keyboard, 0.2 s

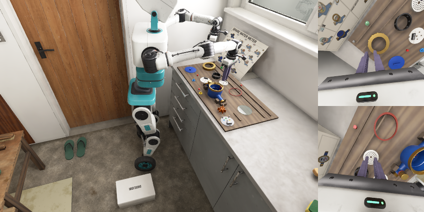R 499 751 1138, 0 100 0, -73 0 -68, 20. L 433 695 1406, 0 100 0, -37 0 -93, 20. Base. Camera 1719, 1 67 74, 100 -2 0

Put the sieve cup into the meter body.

R> d1 f16
